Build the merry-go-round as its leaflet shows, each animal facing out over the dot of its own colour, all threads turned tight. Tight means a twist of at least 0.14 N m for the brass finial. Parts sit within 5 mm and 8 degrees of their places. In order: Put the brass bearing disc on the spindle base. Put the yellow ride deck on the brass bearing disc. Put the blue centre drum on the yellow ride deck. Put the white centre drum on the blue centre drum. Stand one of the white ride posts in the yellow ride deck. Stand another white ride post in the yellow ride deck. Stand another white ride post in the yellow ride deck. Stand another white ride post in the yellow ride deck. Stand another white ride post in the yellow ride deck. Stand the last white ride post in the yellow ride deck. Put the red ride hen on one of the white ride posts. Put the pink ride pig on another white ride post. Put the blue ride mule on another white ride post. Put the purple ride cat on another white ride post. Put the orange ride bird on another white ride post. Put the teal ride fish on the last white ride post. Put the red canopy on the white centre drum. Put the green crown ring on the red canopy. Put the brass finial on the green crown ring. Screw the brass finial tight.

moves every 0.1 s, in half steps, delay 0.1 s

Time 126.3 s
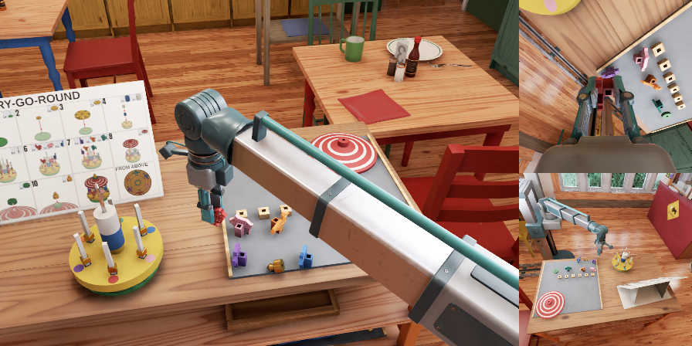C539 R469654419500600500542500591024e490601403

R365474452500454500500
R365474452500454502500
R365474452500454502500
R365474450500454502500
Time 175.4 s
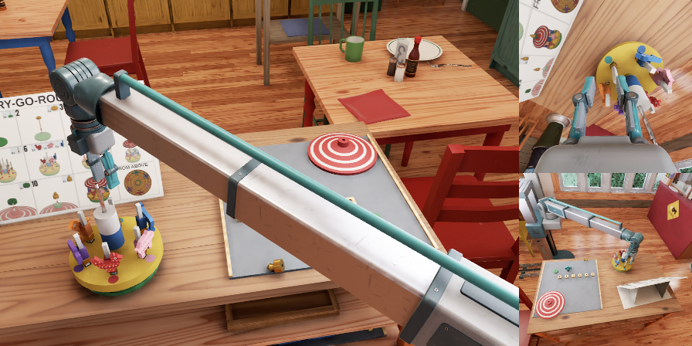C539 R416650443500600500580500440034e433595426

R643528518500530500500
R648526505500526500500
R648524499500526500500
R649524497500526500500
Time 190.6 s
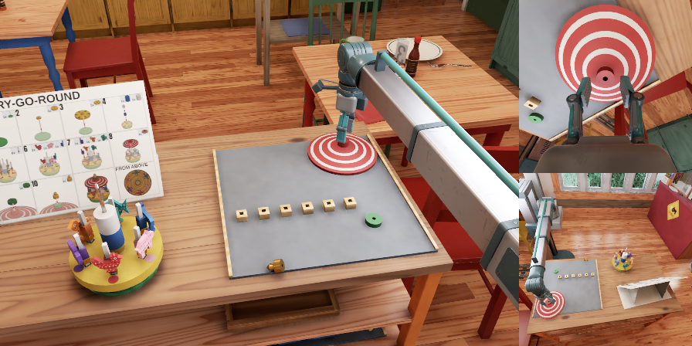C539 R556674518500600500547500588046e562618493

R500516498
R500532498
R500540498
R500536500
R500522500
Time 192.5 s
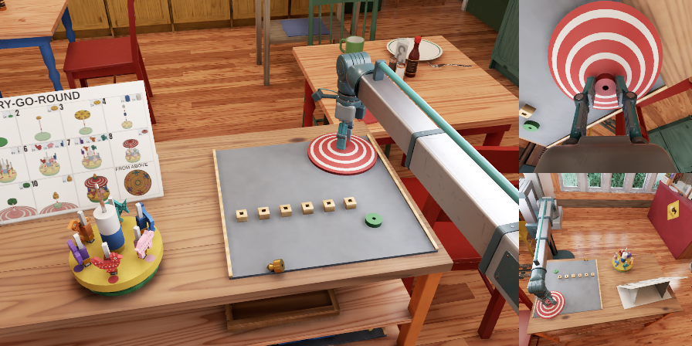C539 R556681518500600500548500588030e562624493

R490418493
R481392485
R460380471
R439386455
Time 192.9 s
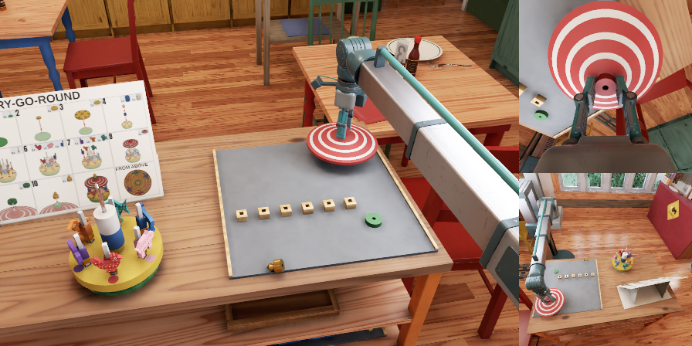C539 R554668516500600500548500588030e561615492

R416404438
R399424427500502500500
R391444420
R386454418
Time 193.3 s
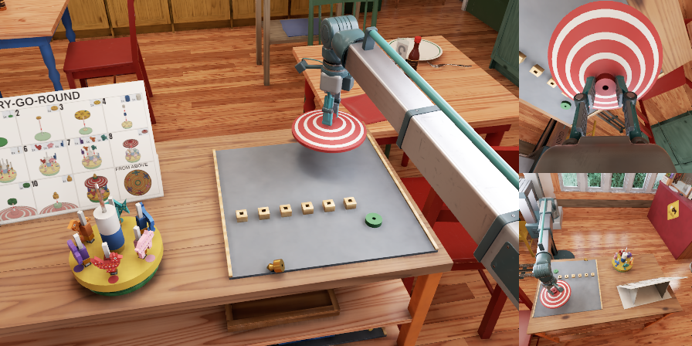C539 R541653507500600501548499588030e551600484

R386458416498502500500
R384458415
R384458415
R384460415500502500500
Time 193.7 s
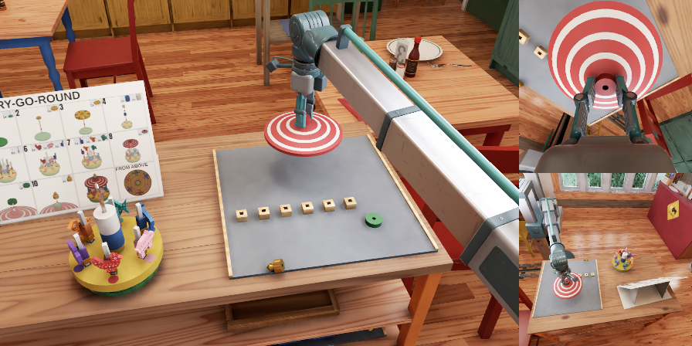C539 R522646493500600500549500587030e534594472

R384460415
R384460415500502502500
R384458413500502502500
R384460413
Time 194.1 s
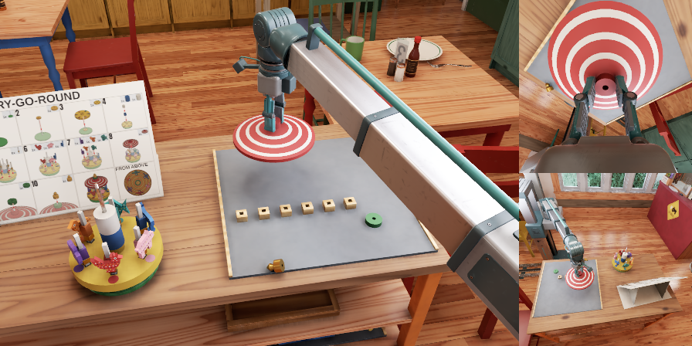C539 R503640480500600500550500586030e517588460

R384460415500502500500
R384460415500502500500
R386458416
R386460416498502500500
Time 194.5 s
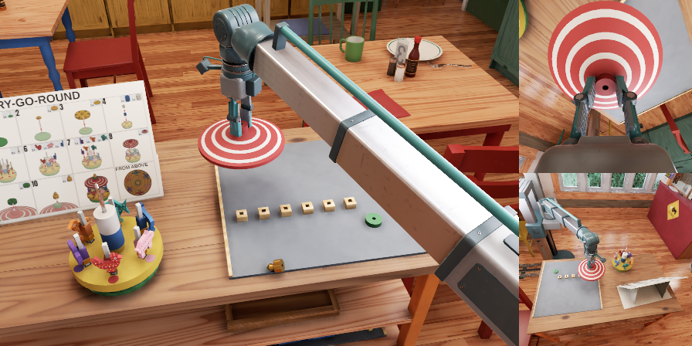C539 R483633466500600500551499586030e500582447

R384460415
R384460415500504502500
R384458415
R386458414
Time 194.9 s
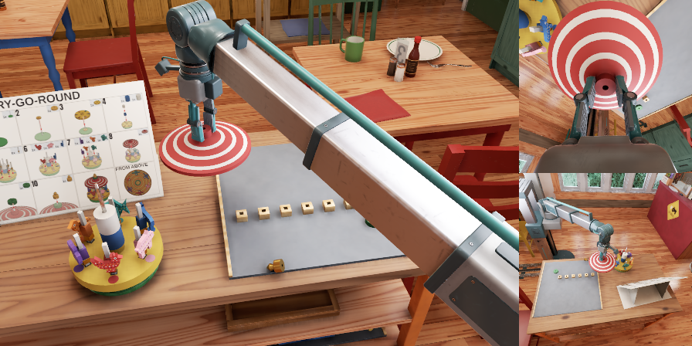C539 R464627452500600500552500585030e483577436

R384458413500502500500
R384460415
R384460415
R384458415500502500500
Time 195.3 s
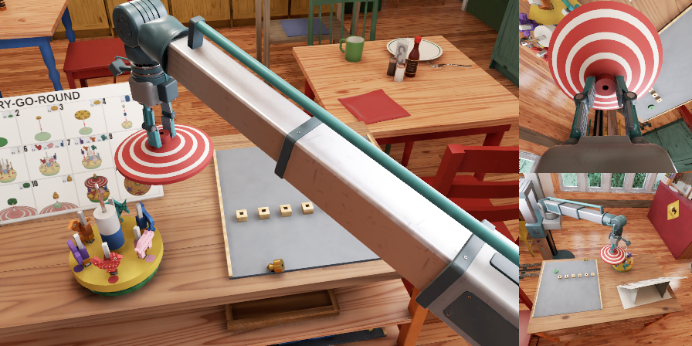C539 R445621438500600500553499585030e466571424

R386460416
R391464420
R405486429498502502500
R420510442
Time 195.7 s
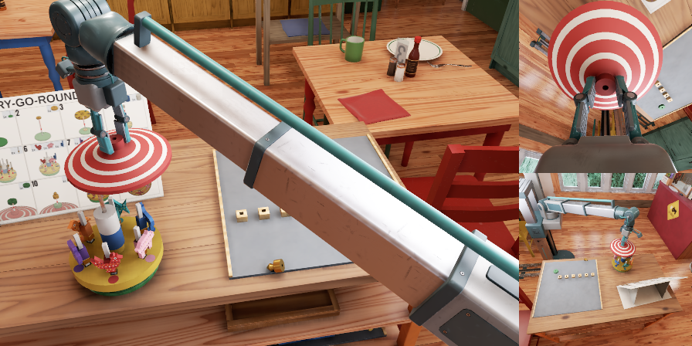C539 R427614425501600501554499584030e448565412

R449530462
R471538480500500500500
R490528493
hold
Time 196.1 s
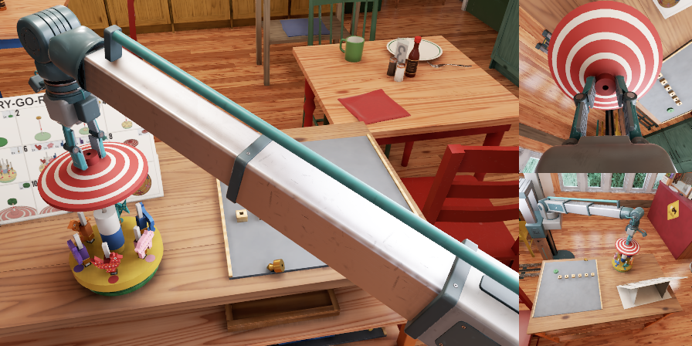C539 R418619419500600500555500584030e439568406

hold
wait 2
R500500498
R500504496
R498510496
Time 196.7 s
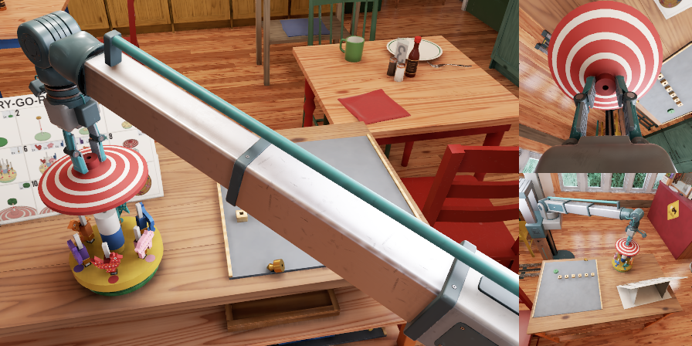C539 R418620419500600500555500584030e438569405

R498512496
R498514498
R500514498
R500514500
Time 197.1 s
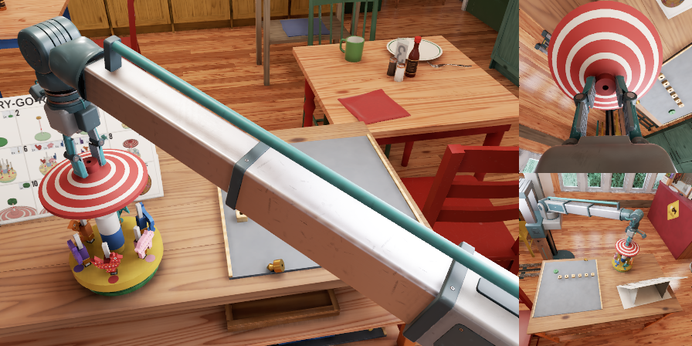C539 R418622418500600500555500584030e438571405

R502514500
R500512500
R502512500
R500512500
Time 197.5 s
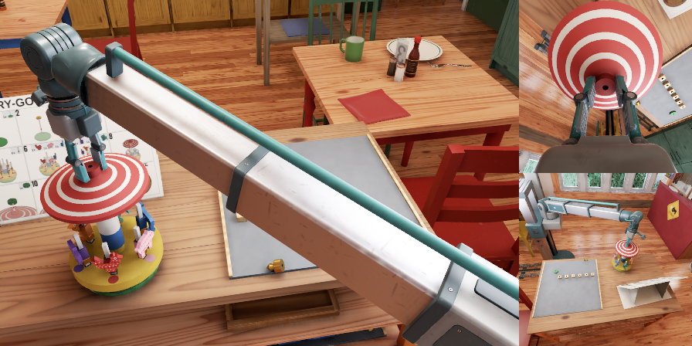C539 R418625418500600500555500584030e438574405

R500514500
R500516500
R500498500
hold
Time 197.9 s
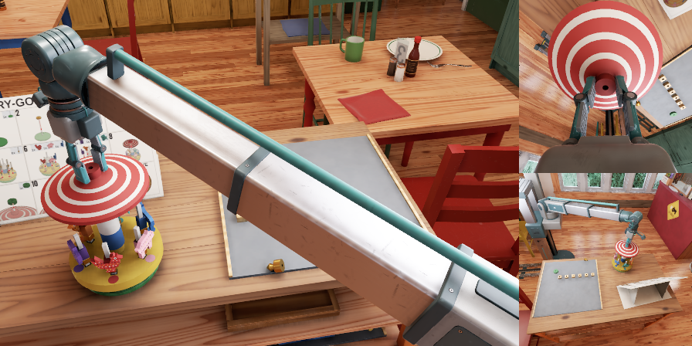C539 R418625418500600500555500584030e438574405

hold
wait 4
R502496500
hold
hold
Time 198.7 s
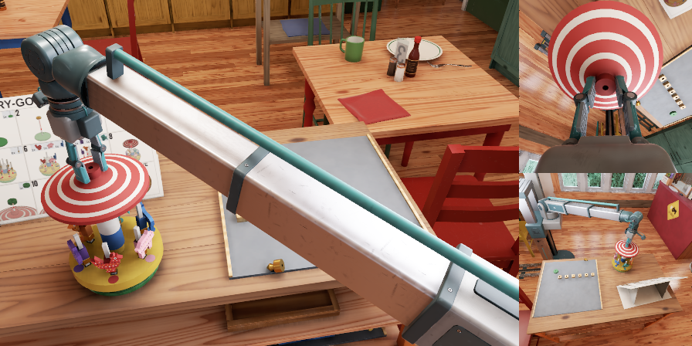C539 R418625418500600500555500584030e438574405

hold
R498498500
R498500498
R498504498
R500510498
R500512500
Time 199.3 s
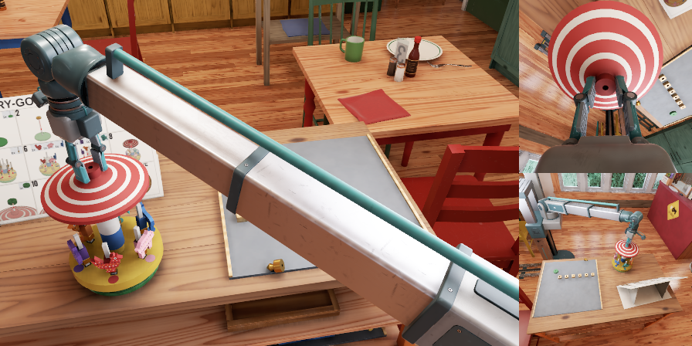C539 R418625418500600500555500584030e438574405

R500518500
R500500500
hold
hold
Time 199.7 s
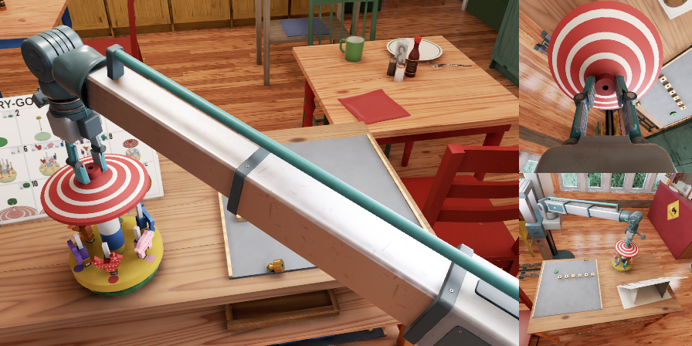C539 R418625418500600500555500584030e438574405

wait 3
R500498500
R500498498
R498496498
hold
hold
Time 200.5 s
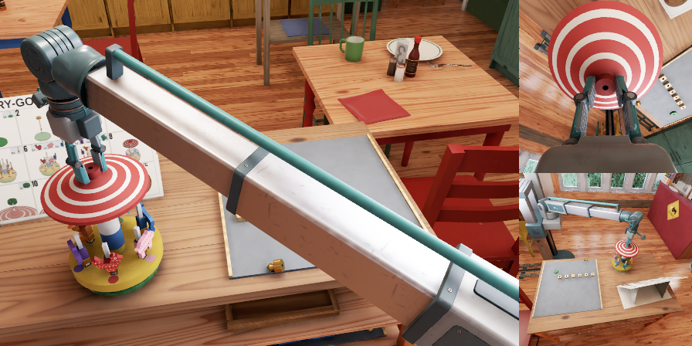C539 R418625418500600500555500584030e438574405

R502498500
R502500502
R502504502
R502508502
R500512500
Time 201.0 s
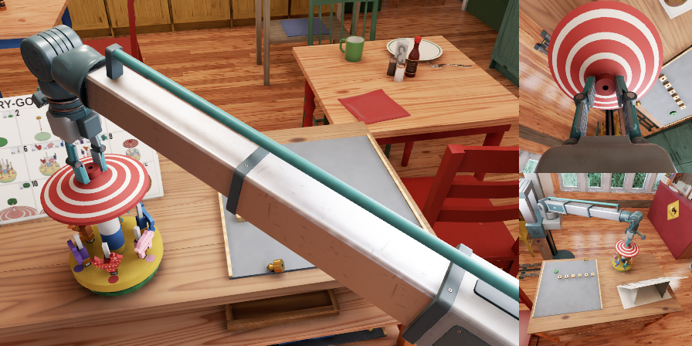C539 R418625418500600500555500584030e438574405

R500518500
R500498500
hold
hold
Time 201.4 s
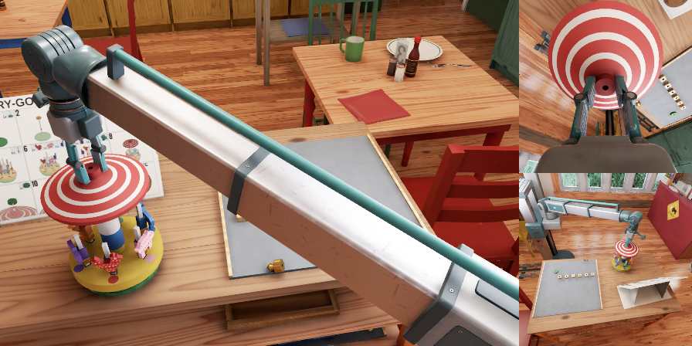C539 R418625418500600500555500584030e438574405

hold
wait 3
R500496498
hold
hold
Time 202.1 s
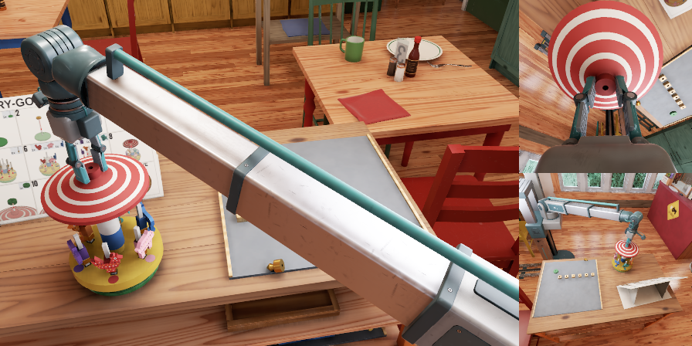C539 R418625418500600500555500584030e438574405

hold
R500498502
R500502502
R500506502
R502510500
R502514500
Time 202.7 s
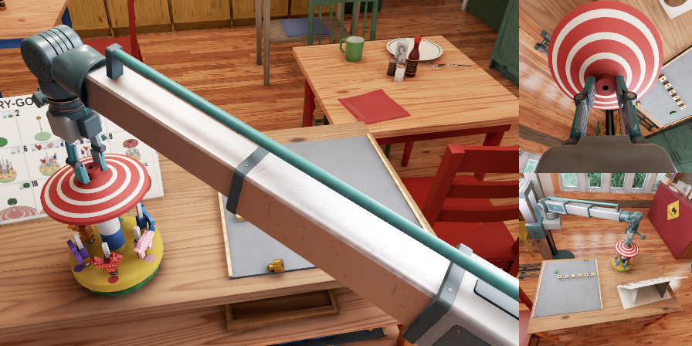C539 R418625418500600500555500584030e438574405

R500518500
R500500500
hold
hold
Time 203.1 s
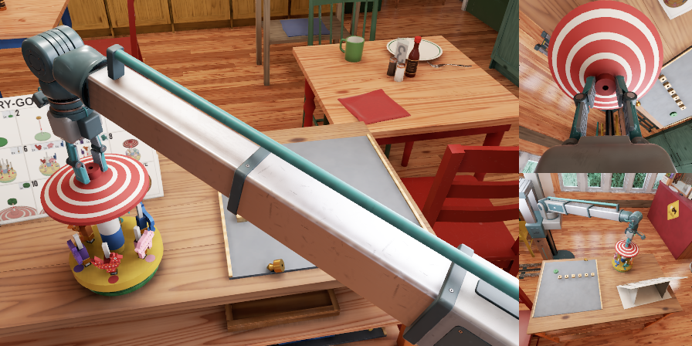C539 R418625418500600500555500584030e438575405

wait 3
R500498500
hold
hold
R502504500
R502508500
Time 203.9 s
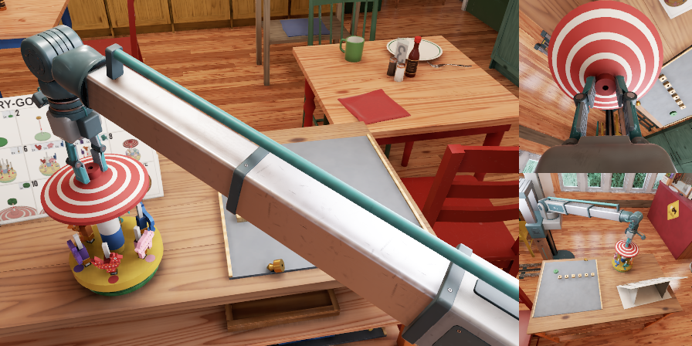C539 R418625418500600500555500584030e438574405

R502514500
R500498500
hold
hold
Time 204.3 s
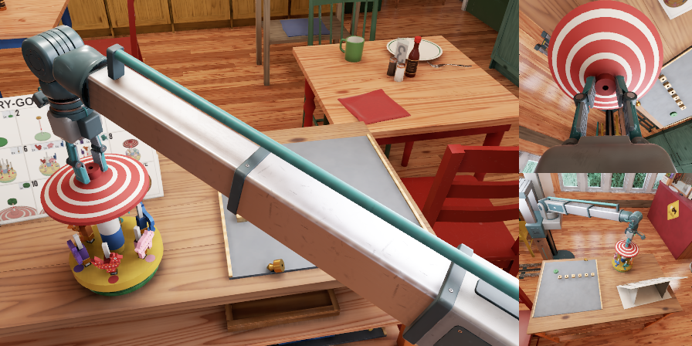C539 R418625418500600500555500584030e438574405

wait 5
R502496500
hold
hold
hold
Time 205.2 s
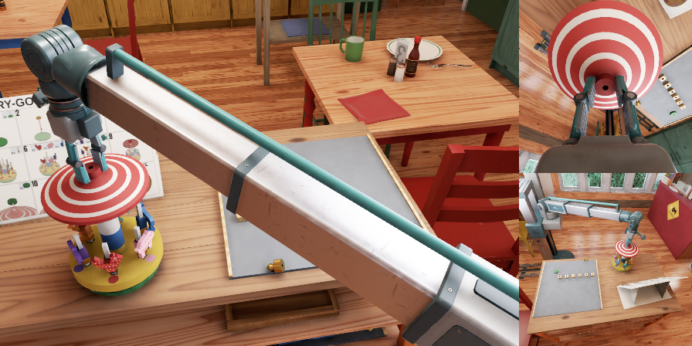C539 R418625418500600500555500584030e438574405

R498498498
R498502498
R498508498
R500512500
R500516500
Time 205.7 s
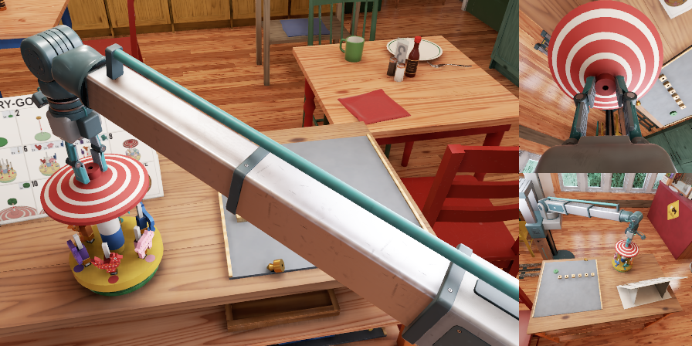C539 R418625418500600500555500584030e438574405

R500500500
hold
hold
hold
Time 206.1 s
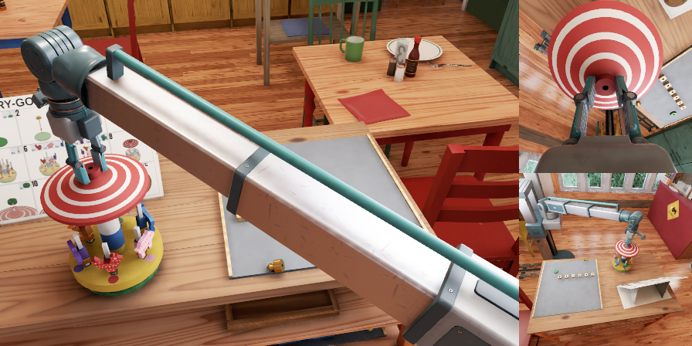C539 R418625418500600500555500584030e438574405

hold
hold
hold
R500498500
R500496500
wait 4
R500502502
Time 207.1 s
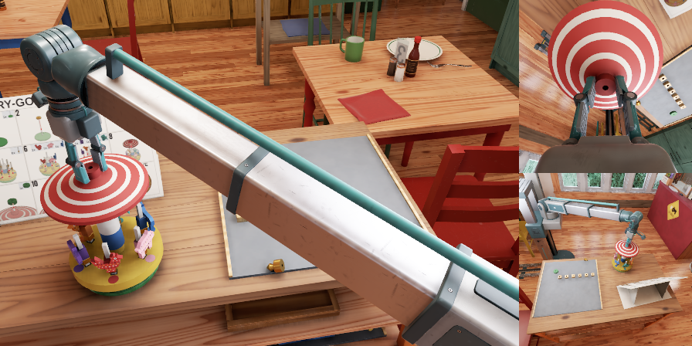C539 R418625418500600500555500584030e438574405

R502508502
R502512500
R502516500
R500498500
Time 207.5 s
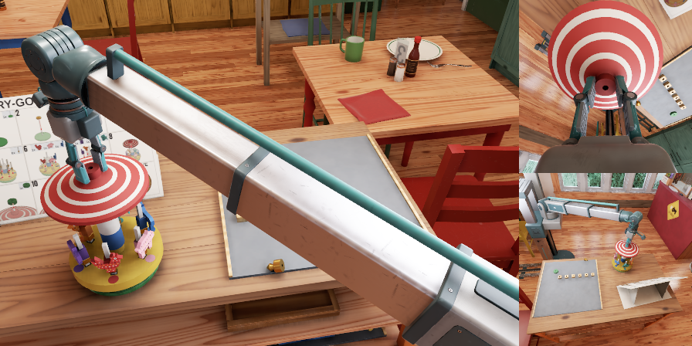C539 R418625418500600500555500584030e438574405

hold
hold
hold
hold
hold
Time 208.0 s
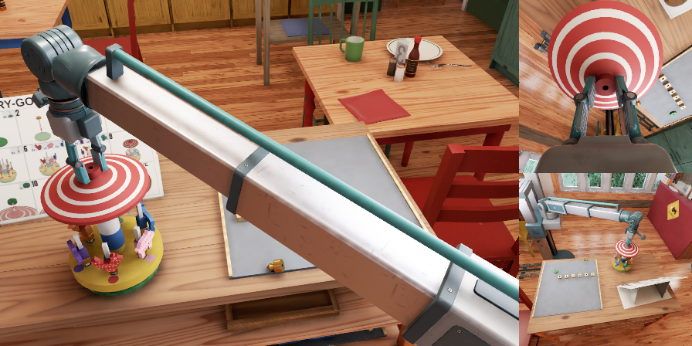C539 R418625418500600500555500584030e438574405

hold
hold
R500496498
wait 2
R502498500
R502500502
R502504502
R502508502
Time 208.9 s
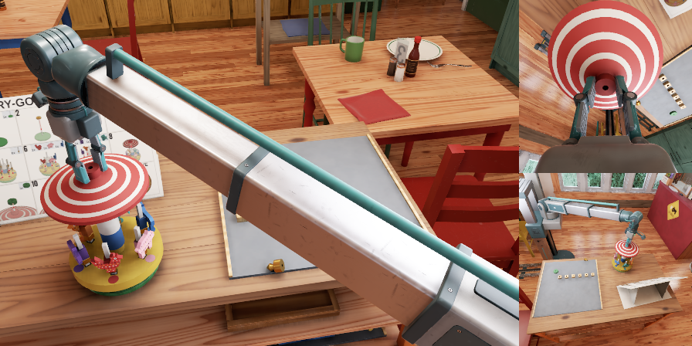C539 R418625418500600500555500584030e438574405

R502512500
R500514500
R500514500
R500514500
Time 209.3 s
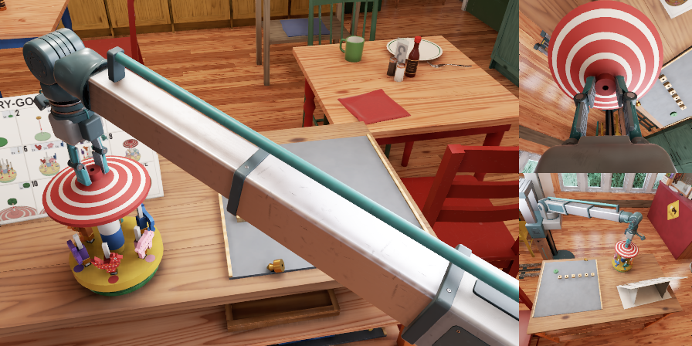C539 R418627418500600500555500584030e438576405

R500514500
R500514500
R500514500
R500514500
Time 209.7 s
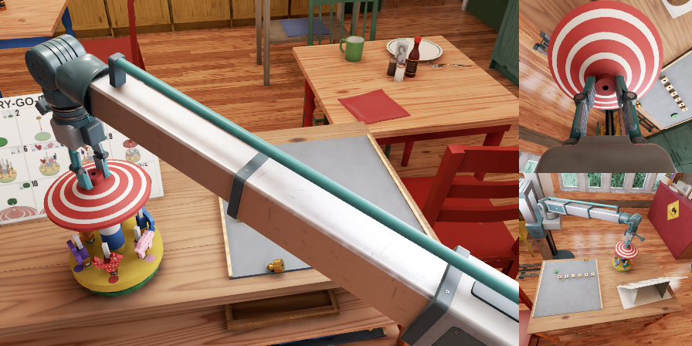C539 R418630418500600500555500584030e438578405

R500514500
R500512500
hold
hold
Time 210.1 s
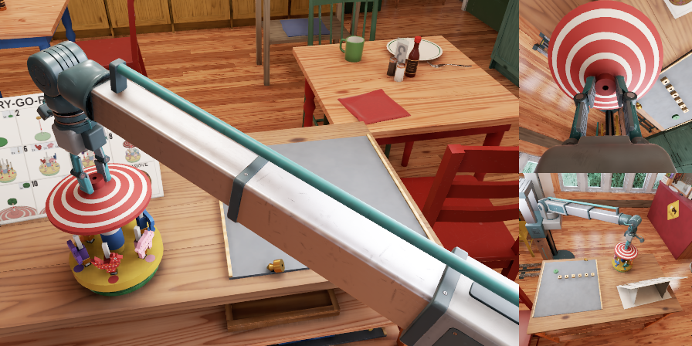C539 R418632418500600500555500584030e438580405

hold
R502512500
R500528500
R500540500
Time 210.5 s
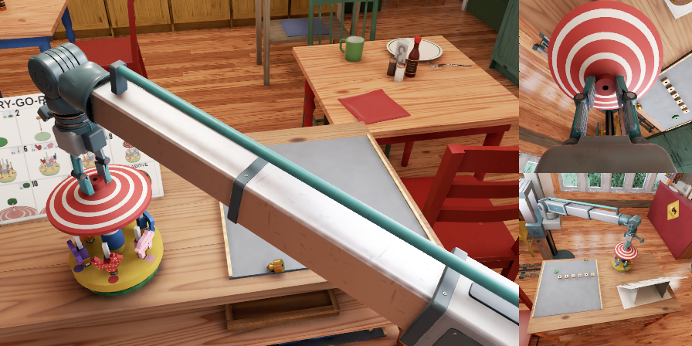C539 R418633418500600500555500584030e438581405

R500542500
R500534498
R500524498
R500512500
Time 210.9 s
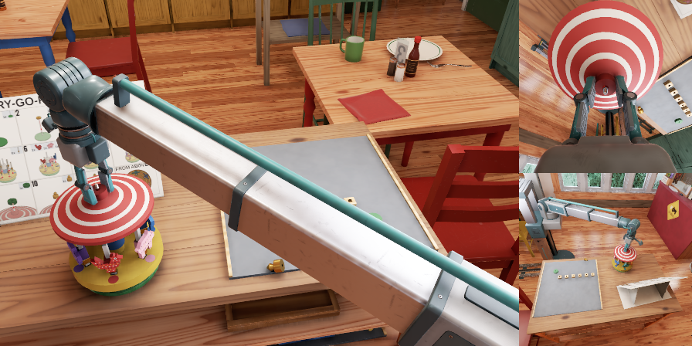C539 R418640418500600500555500584030e439587405

R500504500
hold
hold
R500500500500500500513
hold
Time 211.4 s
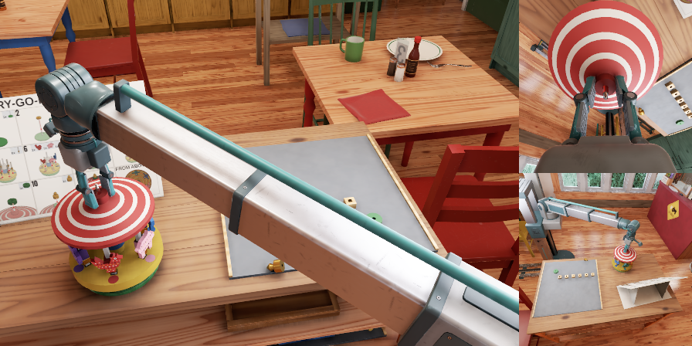C539 R418641418500600500555500584030e439589405

hold
hold
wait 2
R506492496
R519480489
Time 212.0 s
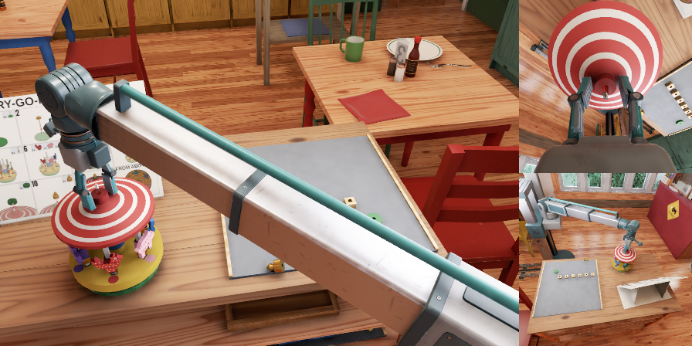C539 R418641418500600500555500584044e439589405

R537464481
R558450474
R578458480
R595480495
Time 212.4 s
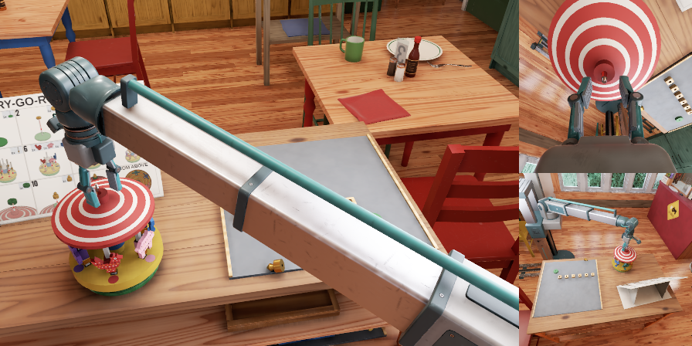C539 R423637416500600500555500584044e443584402

R609506512
R623526525
R630534533500500500503
R632538534
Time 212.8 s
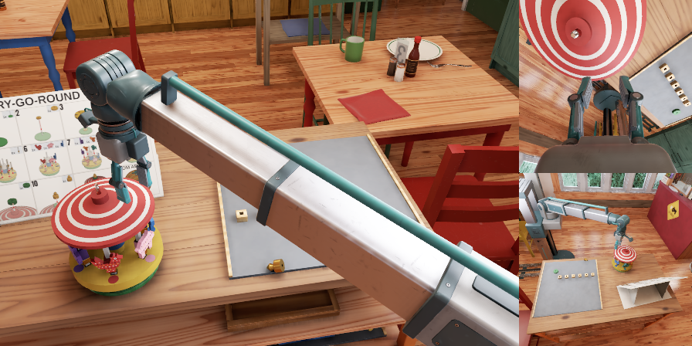C539 R439635416500600500555500584044e459584402

R634538536500498500500
R634538536
R634538536
R632538534
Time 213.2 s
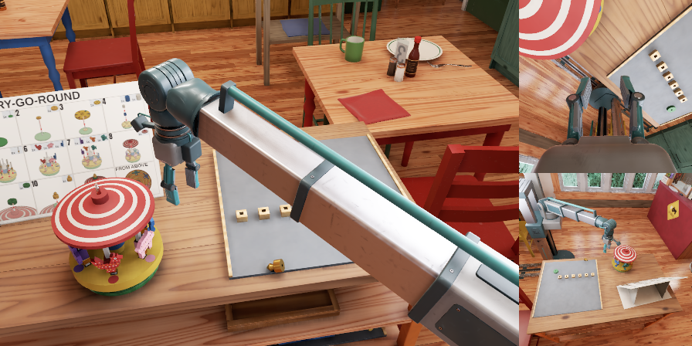C539 R461642422500600500554500584047e480589406

R632538534
R634538534
R634538536500500498503
R634538536
